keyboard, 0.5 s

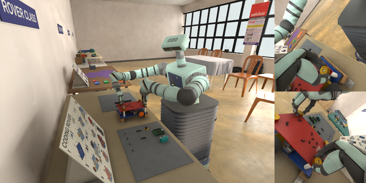R -132 458 986, 0 100 1, 37 1 -93, 17, tips 13 26 104, 20 54 104, 6 56 105. L 48 457 950, 0 100 -1, 16 -1 -99, 23, tips 14 -21 104, 20 -55 105, 5 -57 104. Base. Camera 560, 0 35 94, 100 1 0

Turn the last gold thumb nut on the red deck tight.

R> f1 e58 x15 index 0 -1 0 middle -1 -1 -1 L> d1 r1 q59 thumb -2 1 1 index 0 -2 1 middle 0 0 2
